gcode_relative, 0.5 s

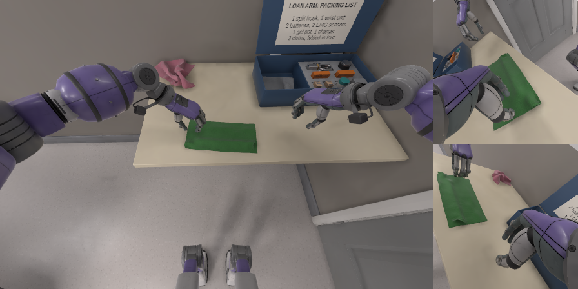R 485 -277 873, 0 0 -100, 82 57 0, 36, tips 15 22 124, 21 72 125, 4 72 125, -12 73 121. L 502 92 805, 0 0 -100, 6 100 0, 28, tips 15 -25 124, 21 -69 125, 4 -68 125, -13 -69 121. Base. Head 0 60. Camera 156 0 1287, 50 0 -87, 0 -100 0

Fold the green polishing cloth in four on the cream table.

T1 G91 G1 X0.0 Y0.0 Z0.0 A0.0 B0.0 C0.0 S36.1
T2 G91 G1 X0.2 Y-2.0 Z-26.4 A0.0 B0.0 C0.0 S27.5
